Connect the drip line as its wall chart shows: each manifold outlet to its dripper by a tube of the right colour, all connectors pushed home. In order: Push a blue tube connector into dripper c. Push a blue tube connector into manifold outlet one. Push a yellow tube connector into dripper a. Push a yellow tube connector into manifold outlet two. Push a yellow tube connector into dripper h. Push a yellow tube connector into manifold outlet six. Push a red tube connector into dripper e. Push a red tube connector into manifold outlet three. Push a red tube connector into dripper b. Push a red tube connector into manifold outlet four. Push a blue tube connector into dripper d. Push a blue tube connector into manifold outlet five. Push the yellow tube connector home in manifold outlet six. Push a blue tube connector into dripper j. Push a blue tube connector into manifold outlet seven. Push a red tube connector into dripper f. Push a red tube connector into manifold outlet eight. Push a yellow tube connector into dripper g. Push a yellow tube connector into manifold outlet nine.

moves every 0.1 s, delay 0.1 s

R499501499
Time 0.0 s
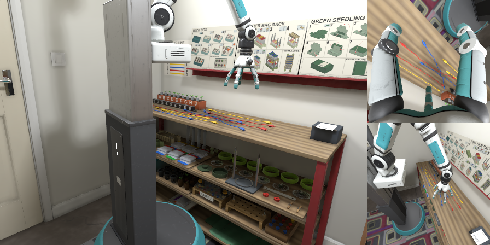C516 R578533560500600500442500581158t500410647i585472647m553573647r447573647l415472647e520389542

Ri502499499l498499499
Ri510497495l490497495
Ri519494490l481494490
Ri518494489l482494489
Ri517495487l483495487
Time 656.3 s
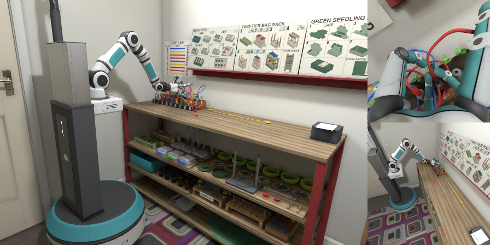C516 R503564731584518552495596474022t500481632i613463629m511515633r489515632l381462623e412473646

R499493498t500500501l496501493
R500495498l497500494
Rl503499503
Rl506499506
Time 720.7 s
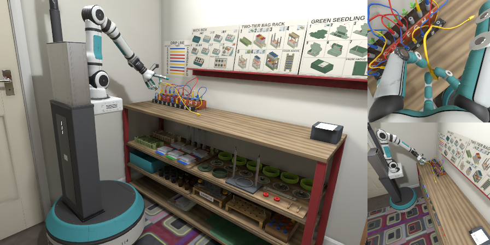C516 R459552689569568523451568446023t500481632i613463629m512516633r488515633l388464630e378447605

R547499524508501492500m480493486r519500492
R547500525507501492500
R546501526507500491500m479493486
R546502527507499491500r519501492
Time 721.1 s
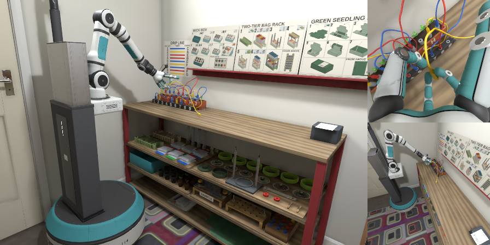C516 R479552700577558529458578454022t500481632i613463629m512515633r488515633l388464630e389451618

R545503527508499490500
R545504527509498489500m479493485
R543507527510496489500r520501492
R541510525510495489500
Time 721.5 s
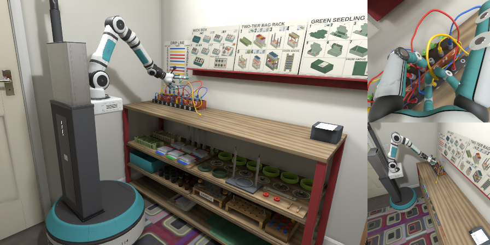C516 R498552713583543537471588462022t500481632i613463629m512515633r488515633l388464630e401459631

R534513519509495491500m478493485
R525515513507496494500r520501491
R516513506505498496500t500500501m478493484
R510509502
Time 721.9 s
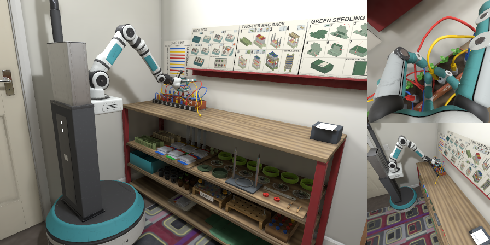C516 R511558722584529546483594470022t500482632i613463629m512515633r488515633l388464630e411468638

Rr521501491
hold
Rm477493483
hold
